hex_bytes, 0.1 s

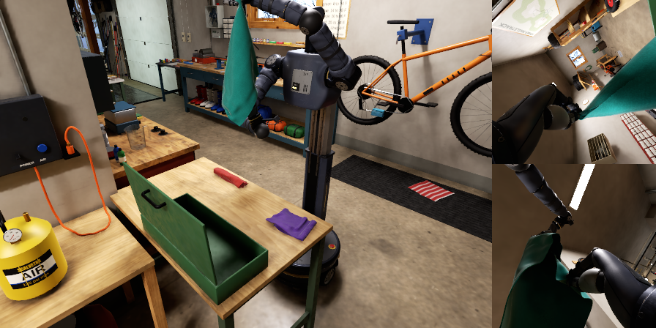R -38 310 1282, -62 -64 -45, 8 -63 77, 0, tips 16 41 126, 23 51 126, 6 48 126, -13 47 122, -28 49 110. L -28 -28 1248, 33 8 -94, 94 4 33, 0, tips 15 -48 123, 24 -55 127, 3 -45 124, -12 -47 122, -28 -49 109. Base. Camera 926, -1 46 89, 100 2 0

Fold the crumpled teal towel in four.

7A78347FE89D7FA850FFD8008008008008008008008008008008008008008008008538228447F68887D7FFF800800800800800800800800800800800800800800800800800800
